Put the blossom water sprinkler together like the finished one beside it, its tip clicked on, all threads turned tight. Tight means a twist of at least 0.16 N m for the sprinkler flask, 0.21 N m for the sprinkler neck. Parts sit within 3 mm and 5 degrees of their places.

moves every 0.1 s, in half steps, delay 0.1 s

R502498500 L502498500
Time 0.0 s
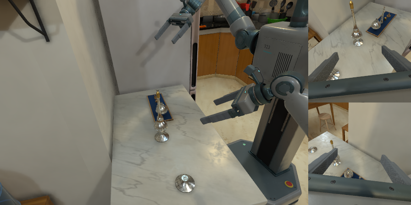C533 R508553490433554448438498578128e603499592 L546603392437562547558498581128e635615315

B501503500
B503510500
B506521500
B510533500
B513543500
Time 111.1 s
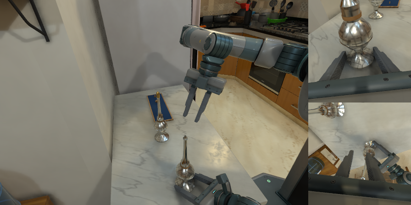C533 R526604387469594488584521450037e545549480 L516662357444546569578500563079e627651271

R487544635526464502500e560534603
R487544635526464504500e564536597
R485544635526464504500
R485544635526464504500
R485542635526464502500
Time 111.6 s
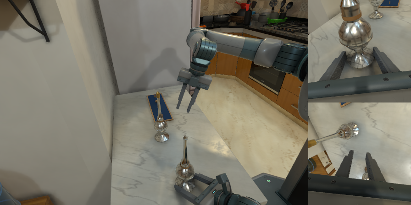C533 R522612413469595495592529476037e557555498 L516662357444546569578500563079e627651271

R485542635526464502500
R485542635526464504500
R485542635526464504500
R483542635528464504500
R479542635528464502500
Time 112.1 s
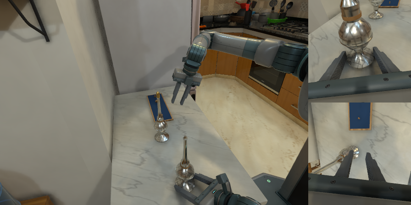C533 R519622442467594504594533507037e574563515 L516662357444546569578500563079e627651271

R473542634528466498500
R467542632529466494500
R460540629531468492500
R452540627531470490500
R448538626531472488500
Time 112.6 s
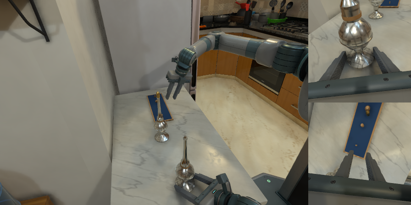C533 R510632473468593516589524539037e590568525 L516662357444546569578500563079e627651271

R446538626531474486500
R448540620531474486500
R451542612531474488500
R458544593525478490500
R468542572521484494500
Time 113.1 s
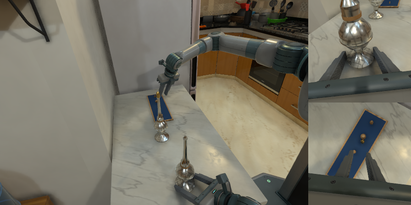C533 R500641496473592529582507557037e589569524 L516662357444546569578500563079e627651271

R480534545512490497500
R490526521
R497514508
hold
hold
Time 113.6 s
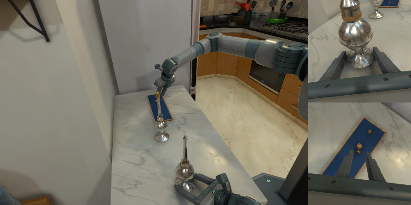C533 R496647504473590534579500562037e587570523 L516662357444546569578500563079e627651271

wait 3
R502496498
hold
hold
R496504502502500500500
R491512507
R485526513
R483536515
R487542513500498500500
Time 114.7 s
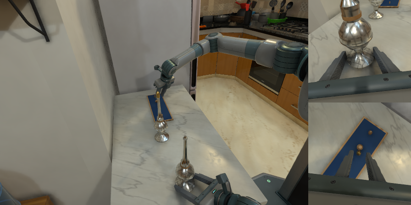C533 R495650505473590534579500562037e586570523 L516662357444546569578500563079e627651271

R493540509
R498534504
R500528500
R502520498
R502512498
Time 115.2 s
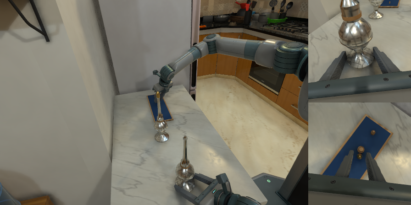C533 R493658507473590534578500562037e584572521 L516662357444546569578500563079e627651271

hold
R502500500
R502498500
R502498500500500500464
hold
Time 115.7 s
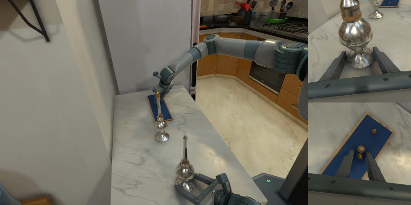C533 R493660507473590534578500562035e583572521 L516662357444546569578500563079e627651271

hold
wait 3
R502490498
R502482498
R504466496
R507452493500498500500
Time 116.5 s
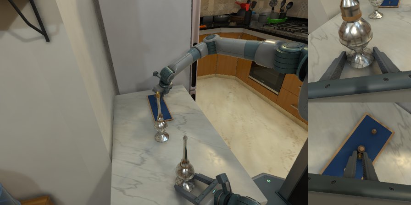C533 R493659507473590534578500562016e583572521 L516662357444546569578500563079e627651271

R514438477500494500500
R523430458502488500500
R537432433502480500500
R547434413500474500500
R556440398500470500500
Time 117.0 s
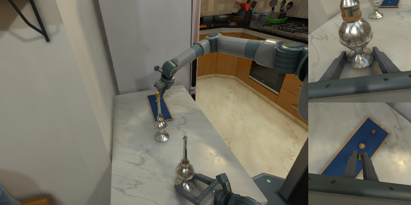C533 R496648501471590533574500567016e587570523 L516662357444546569578500563079e627651271

R561444391500468500500
R563446387500466498500
R564448383498466498500
R560448380498466498500
R556446378498466498500
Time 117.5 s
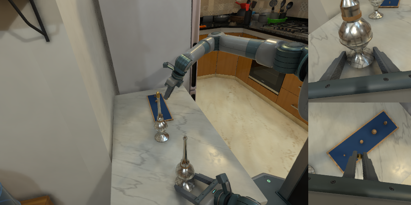C533 R508636479464590526557499582016e589569524 L516662357444546569578500563079e627651271

R548446375500464498500
R540446373500464498500e444486467 Le498500502
R532446370500464500500e433480459
R528444370500464500500
R527444368500464500500
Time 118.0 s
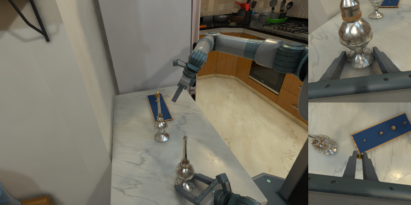C533 R518624450458590515532499595016e578566518 L516662357444546569578500563079e627651271

R527444368500464498500
R527446368498464498500
R526444370498464498500
R526446370498462500500
R522444369500464500500e423460412
